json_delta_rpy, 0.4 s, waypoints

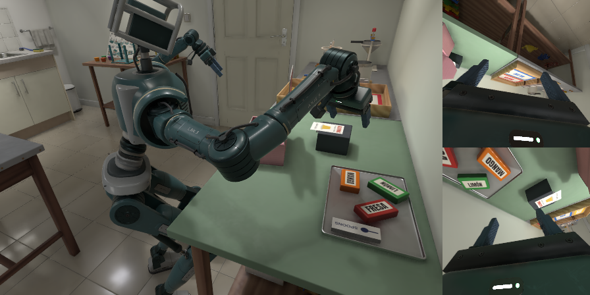R 526 -413 1019, 55 27 -79, -41 91 3, 79. L 390 338 1011, 59 -19 -79, 31 95 1, 110. Base. Camera 0 -946 1312, 25 84 -48, 95 -31 -5

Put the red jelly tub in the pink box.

{"right": {"position": {"x": -7.0, "y": -118.0, "z": -95.4}, "rotation": {"roll": -7.9, "pitch": 18.5, "yaw": -19.5}, "grip": 0.60}, "left": {"position": {"x": 0.0, "y": -0.1, "z": 0.1}}}
